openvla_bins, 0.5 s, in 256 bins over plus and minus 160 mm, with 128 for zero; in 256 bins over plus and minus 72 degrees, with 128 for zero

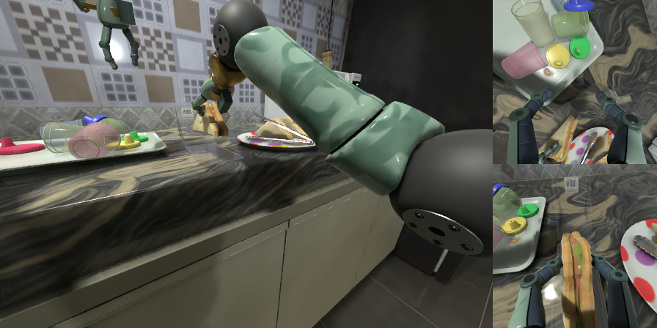R -80 -109 348, -43 25 87, 86 -17 47, 17, tips 0 -14 97, 0 14 97. L -256 -214 346, -19 77 61, 19 -59 79, 46, tips 0 29 97, 0 -28 97. Camera 103, 0 -94 -33

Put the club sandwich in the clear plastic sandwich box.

127 130 129 128 129 128 6 128 128 128 128 128 128 128 128 128 128 128 128 140 128 128 128 128 128 128
